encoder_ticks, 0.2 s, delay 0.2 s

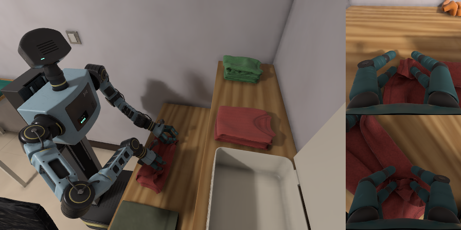R joints 68 39 -99 117 -148 63 -44, 460 -49 50, 51 22 -83, 67 -70 22, 29, tips 19 -23 131, 19 22 131, -19 22 131, -19 -22 131. L joints -6 27 -33 116 -25 -47 141, 504 140 43, 88 -7 -47, -8 -100 0, 28, tips 18 22 131, 19 -22 131, -19 -22 131, -19 22 131. Torso joints 691. Base. Camera 663 -604 921, -15 72 -67, 99 16 -5
2825,2488,918,3380,363,2770,1549,29,19,-23,131,19,22,131,-19,22,131,-19,-22,131,1981,2350,1669,3367,1763,1510,3653,28,18,22,131,19,-22,131,-19,-22,131,-19,22,131,691,0,0,2048

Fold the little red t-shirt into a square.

2838,2498,929,3413,408,2793,1545,34,19,-25,131,19,25,131,-19,25,131,-19,-25,131,1948,2363,1675,3412,1756,1495,3651,34,18,25,131,19,-25,131,-19,-25,131,-19,25,131,691,0,0,2048
